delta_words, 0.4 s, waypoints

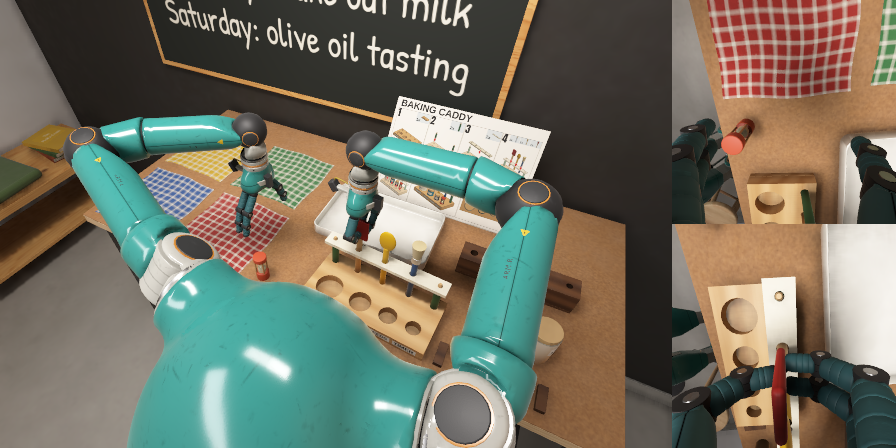R 55 664 619, 0 100 1, 52 -1 85, 3, tips 0 -13 129, 12 8 130, -12 7 130. L -182 682 714, 0 100 0, 58 1 81, 126, tips 0 75 145, 12 -74 147, -12 -74 147. Base. Camera 828, 0 71 70, 100 0 0

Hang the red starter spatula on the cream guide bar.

R down 1 tipnear 1 open 7t500496500i500504500m500504500 L right 0 B500500500
